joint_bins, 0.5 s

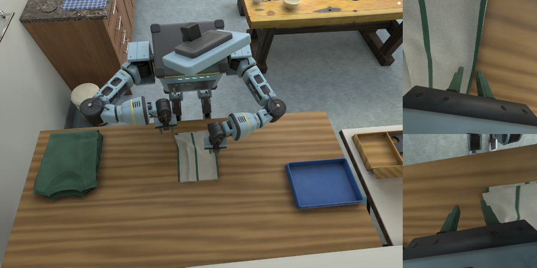R joints 121 43 -96 139 87 -88 92, 331 -160 75, 0 -5 -100, -7 100 -5, 47. L joints 106 27 -85 106 79 -92 75, 463 84 36, 0 0 -100, 5 100 0, 29. Torso joints 374. Base. Camera 985 -55 1172, -49 6 -87, 12 99 1

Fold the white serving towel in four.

127 120 131 123 130 130 66 109 140 132 130 143 141 125 72 78 127 128 128 128
